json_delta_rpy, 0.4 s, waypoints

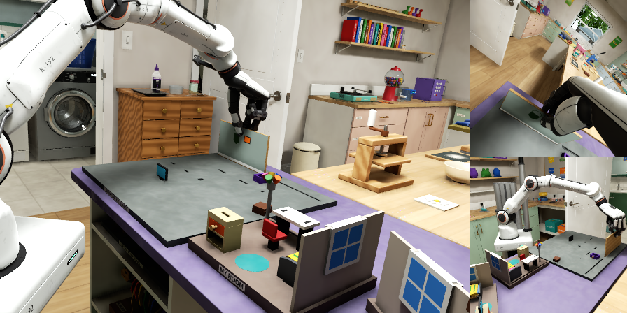R 494 685 129, 4 3 -100, 79 62 5, 2, tips 21 55 177, 34 79 178, 9 79 178, -14 57 93, -30 55 84. Base. Camera 459 -566 378, 1 97 -26, 100 1 10

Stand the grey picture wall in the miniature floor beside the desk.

{"arm": {"position": {"x": 0.5, "y": -0.5, "z": 13.5}, "grip": 0.00, "thumb": {"thumb_x": 2.0, "thumb_y": 18.9, "thumb_z": -6.5}, "index": {"index_x": -1.9, "index_y": -7.6, "index_z": -3.0}, "middle": {"middle_x": -1.1, "middle_y": -9.1, "middle_z": -4.1}, "ring": {"ring_x": 0.1, "ring_y": 0.0, "ring_z": -7.0}, "little": {"little_x": 1.2, "little_y": 1.5, "little_z": -5.3}}, "base": {"forward": 0.0, "left": -0.1, "turn_left": 0.0}}
